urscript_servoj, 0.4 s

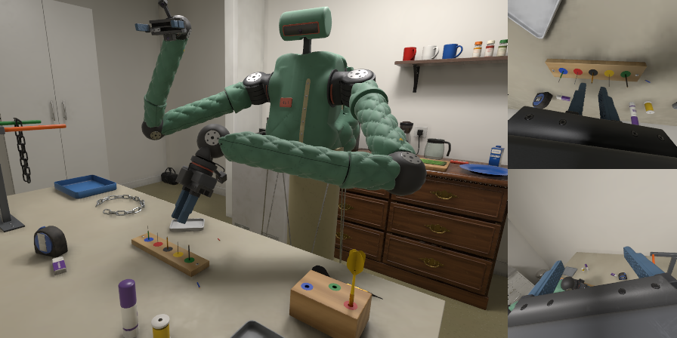R joints 55 45 -11 135 -126 79 34, 676 -255 1420, 89 42 -17, 42 -91 -7, 110. L joints 60 30 -65 98 -135 79 -138, 885 44 914, 47 -15 -87, 31 95 0, 24. Torso joints 694. Camera 1362 573 1210, -81 -53 -24, -55 84 2
servoj([0.9593, 0.7891, -0.1902, 2.3492, -2.2005, 1.3790, 0.6000]) # right
rq_move(0) # right
servoj([1.0557, 0.5292, -1.1398, 1.7133, -2.3484, 1.3727, -2.4088]) # left
rq_move(199) # left
set_torso([0.694])

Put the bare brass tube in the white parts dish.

servoj([1.0511, 0.5231, -1.1441, 1.6981, -2.3558, 1.3580, -2.4093]) # left
